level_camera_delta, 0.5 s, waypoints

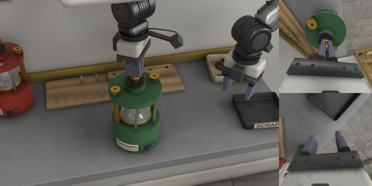R 271 656 782, 0 100 0, 80 0 -60, 55. L -15 554 732, 0 100 0, -33 0 -94, 5. Base. Camera 786, 0 65 76, 100 0 0

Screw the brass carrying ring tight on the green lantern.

R500500500 L500500500500504500515 B500500500
